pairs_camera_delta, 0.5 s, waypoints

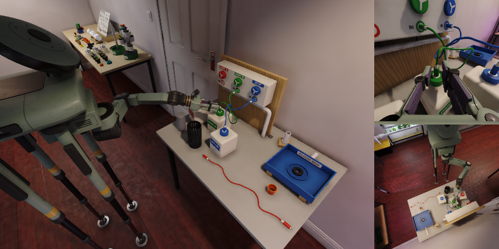R 164 -108 1103, 98 18 10, -5 67 -74, 24. Base. Camera 864, -7 -74 -67

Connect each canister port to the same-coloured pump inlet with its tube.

position x=-95 y=+6 z=-32 rotation rx=+1.0 ry=-14.9 rz=+16.3 | base forward=+0 left=+0 turn_left=+0.0
